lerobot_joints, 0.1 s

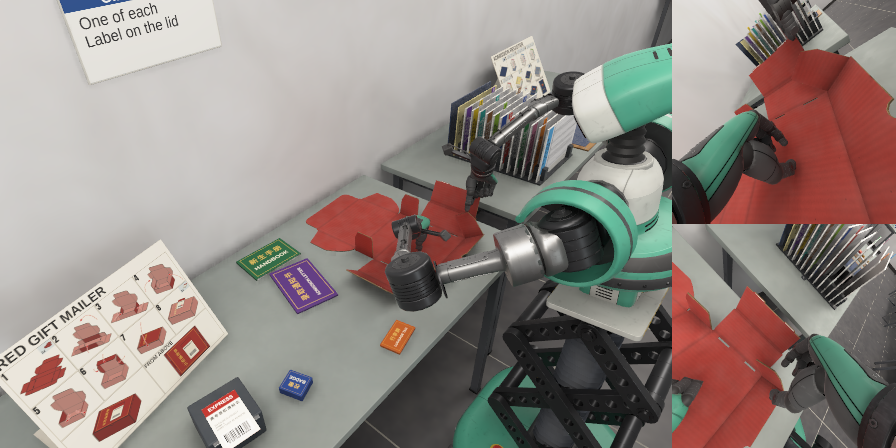R joints 107 38 -107 121 78 -97 158, 410 -114 140, 2 24 -97, 27 -94 -22, 24, tips 15 19 125, 15 74 125, 7 44 74, -10 39 65, -22 39 59. L joints 70 42 -90 95 90 -26 -29, 491 8 22, 10 -22 -97, -34 91 -24, 12, tips 15 -28 124, 15 -68 126, 6 -43 74, -10 -40 66, -22 -39 59. Torso joints 251. Base. Camera -134 970 930, 58 -56 -59, -72 -69 -6
{"right_j1.pos": 106.9, "right_j2.pos": 37.8, "right_j3.pos": -107.1, "right_j4.pos": 120.7, "right_j5.pos": 78.2, "right_j6.pos": -97.2, "right_j7.pos": 158.2, "right_grip.pos": 25, "right_thumb_x.pos": 15.0, "right_thumb_y.pos": 19.4, "right_thumb_z.pos": 124.6, "right_index_x.pos": 15.2, "right_index_y.pos": 73.9, "right_index_z.pos": 125.4, "right_middle_x.pos": 6.6, "right_middle_y.pos": 43.8, "right_middle_z.pos": 73.8, "right_ring_x.pos": -9.9, "right_ring_y.pos": 39.4, "right_ring_z.pos": 65.4, "right_little_x.pos": -21.6, "right_little_y.pos": 39.1, "right_little_z.pos": 59.5, "left_j1.pos": 70.0, "left_j2.pos": 42.3, "left_j3.pos": -89.9, "left_j4.pos": 95.5, "left_j5.pos": 90.0, "left_j6.pos": -25.9, "left_j7.pos": -28.9, "left_grip.pos": 13, "left_thumb_x.pos": 14.7, "left_thumb_y.pos": -28.3, "left_thumb_z.pos": 124.3, "left_index_x.pos": 14.9, "left_index_y.pos": -68.3, "left_index_z.pos": 125.8, "left_middle_x.pos": 6.2, "left_middle_y.pos": -43.3, "left_middle_z.pos": 74.2, "left_ring_x.pos": -9.7, "left_ring_y.pos": -40.1, "left_ring_z.pos": 65.6, "left_little_x.pos": -21.6, "left_little_y.pos": -39.0, "left_little_z.pos": 59.4, "t1.pos": 251.3, "forward.pos": 0.0, "left.pos": 0.0, "turn_left.pos": 0.0}

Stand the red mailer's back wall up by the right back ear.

{"right_j1.pos": 106.7, "right_j2.pos": 37.6, "right_j3.pos": -107.0, "right_j4.pos": 118.5, "right_j5.pos": 77.0, "right_j6.pos": -96.2, "right_j7.pos": 156.4, "right_grip.pos": 26, "right_thumb_x.pos": 15.1, "right_thumb_y.pos": 19.3, "right_thumb_z.pos": 124.7, "right_index_x.pos": 14.9, "right_index_y.pos": 73.6, "right_index_z.pos": 125.3, "right_middle_x.pos": 6.6, "right_middle_y.pos": 43.9, "right_middle_z.pos": 73.5, "right_ring_x.pos": -9.9, "right_ring_y.pos": 40.3, "right_ring_z.pos": 65.8, "right_little_x.pos": -21.3, "right_little_y.pos": 39.3, "right_little_z.pos": 59.1, "left_j1.pos": 68.0, "left_j2.pos": 41.8, "left_j3.pos": -90.1, "left_j4.pos": 93.9, "left_j5.pos": 91.6, "left_j6.pos": -25.0, "left_j7.pos": -31.8, "left_grip.pos": 38, "left_thumb_x.pos": 20.3, "left_thumb_y.pos": -4.8, "left_thumb_z.pos": 125.8, "left_index_x.pos": 14.8, "left_index_y.pos": -67.8, "left_index_z.pos": 125.8, "left_middle_x.pos": 6.1, "left_middle_y.pos": -43.4, "left_middle_z.pos": 73.9, "left_ring_x.pos": -9.7, "left_ring_y.pos": -40.2, "left_ring_z.pos": 65.6, "left_little_x.pos": -21.4, "left_little_y.pos": -39.0, "left_little_z.pos": 59.6, "t1.pos": 250.4, "forward.pos": 0.0, "left.pos": 0.0, "turn_left.pos": 0.0}
